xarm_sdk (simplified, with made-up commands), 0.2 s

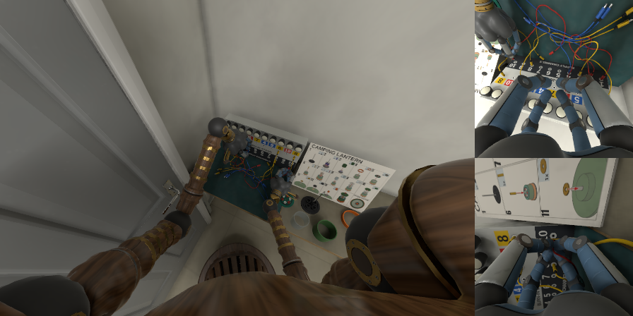R 559 -424 66, 74 -66 -12, 40 59 -70, 0, tips 0 -12 175, 10 1 174, 0 8 173, -9 0 174. L 642 -151 253, 21 -45 -87, -15 86 -48, 20, tips 0 20 179, 20 0 179, 0 -20 179, -19 0 179. Base. Head -10 54. Camera 106 -15 946, 57 -11 -81, -18 -98 0
right.set_servo_cartesian([559.3, -424.1, 65.6, -99.7, 44.6, -138.3])
right.set_gripper_position(2)
right.move_thumb(0.0, -12.3, 174.8)
right.move_index(9.8, 0.5, 174.3)
right.move_middle(0.2, 7.7, 173.3)
right.move_ring(-9.4, 0.0, 173.5)
left.set_servo_cartesian([642.2, -150.9, 253.2, -150.8, 6.5, -166.2])
left.set_gripper_position(86)
left.move_thumb(0.0, 19.6, 179.2)
left.move_index(19.8, 0.2, 178.9)
left.move_middle(0.3, -19.7, 179.1)
left.move_ring(-19.3, 0.1, 179.0)
base.move(0.0, 0.0, 0.0)
head.move(-10.5, 54.3)

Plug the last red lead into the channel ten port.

right.set_servo_cartesian([564.1, -428.1, 64.6, -99.6, 44.6, -138.3])
right.set_gripper_position(0)
right.move_thumb(0.0, 1.0, 166.4)
right.move_index(-11.9, -0.5, 158.5)
right.move_middle(0.3, -11.5, 159.8)
right.move_ring(9.9, 0.0, 160.1)
left.set_servo_cartesian([642.1, -151.0, 253.2, -150.8, 6.5, -166.2])
left.move_index(20.1, 0.3, 179.0)
left.move_middle(0.3, -19.5, 179.2)
left.move_ring(-19.9, 0.1, 179.0)
head.move(-10.4, 54.2)
